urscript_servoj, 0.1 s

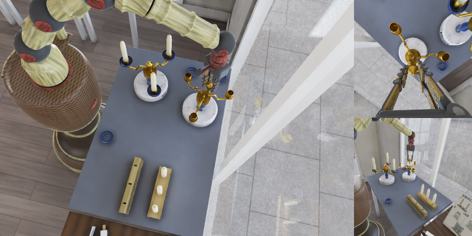R joints -17 35 11 73 0 61 -43, 711 203 237, 0 0 -100, -86 51 0, 28. Torso joints 247. Camera 762 -411 1247, -11 38 -92, 92 39 5
servoj([-0.2897, 0.6172, 0.1948, 1.2658, -0.0031, 1.0589, -0.7465])
rq_move(201)
set_torso([0.247])

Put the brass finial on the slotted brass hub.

servoj([-0.2910, 0.6154, 0.2003, 1.2710, 0.0020, 1.0380, -0.7624])
rq_move(219)
